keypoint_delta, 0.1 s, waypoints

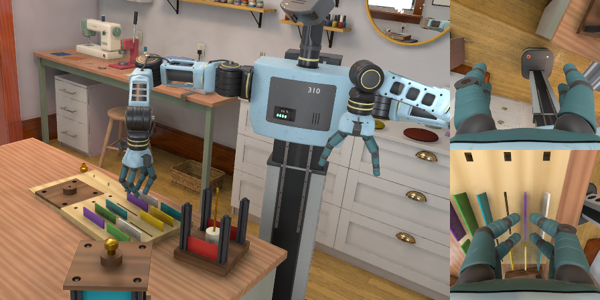R -206 638 1262, 0 100 -1, 67 1 74, 13, tips 19 -15 131, 19 15 131, -19 15 131, -19 -15 131. L 347 435 1089, 0 100 0, -96 0 29, 112, tips 19 66 131, 19 -66 131, -19 -66 131, -19 66 131. Base. Camera 712, 3 36 93, 100 -8 0

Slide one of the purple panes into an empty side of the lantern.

R500515500502500504496500497t500500500i500500500m500499500r500500500 L501500500499500499499500499 B501500500
